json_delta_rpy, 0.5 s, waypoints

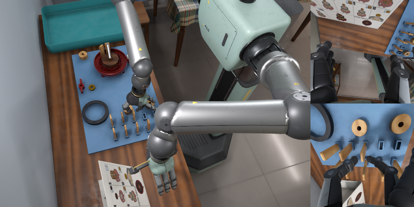R 488 14 125, 15 -2 -99, -98 12 -15, 19, tips 0 -19 145, 23 102 129, 0 17 147, -23 102 129. L 532 360 346, 0 0 -100, 0 -100 0, 126, tips 0 76 145, 23 -74 147, 0 -74 147, -23 -74 147. Base. Camera 664 555 1183, -23 -44 -87, -91 40 4

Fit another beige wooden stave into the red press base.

{"right": {"position": {"x": 0.3, "y": -0.8, "z": -15.5}, "grip": 0.00, "thumb": {"thumb_x": 0.0, "thumb_y": 9.3, "thumb_z": 0.0}, "index": {"index_x": 0.0, "index_y": -0.2, "index_z": 0.1}, "middle": {"middle_x": 0.0, "middle_y": -9.5, "middle_z": 0.1}, "ring": {"ring_x": 0.0, "ring_y": -0.5, "ring_z": 0.8}}, "left": {"position": {"x": 0.3, "y": -0.8, "z": 0.2}, "rotation": {"roll": 0.1, "pitch": 0.0, "yaw": 0.0}}}
